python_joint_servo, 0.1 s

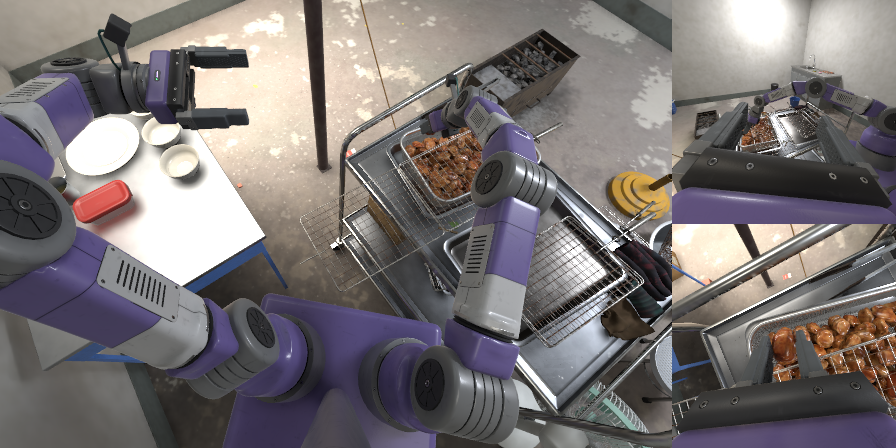R joints 3 69 -1 50 -2 36 144, 715 -143 156, 42 25 -87, 49 -87 -1, 33. L joints 39 3 7 105 63 96 54, 384 224 554, 27 -96 -7, -96 -26 -12, 94. Torso joints 380. Camera 29 11 927, 39 7 -92, 18 -98 0
right.servo_j([0.056, 1.202, -0.019, 0.869, -0.034, 0.629, 2.513])
right.gripper.move(0.033)
left.servo_j([0.682, 0.059, 0.122, 1.831, 1.093, 1.674, 0.948])
left.gripper.move(0.094)
torso.move(0.380)

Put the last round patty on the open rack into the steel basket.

right.servo_j([0.054, 1.244, -0.024, 0.785, -0.029, 0.659, 2.520])
right.gripper.move(0.030)
left.servo_j([0.683, 0.059, 0.122, 1.832, 1.093, 1.675, 0.947])
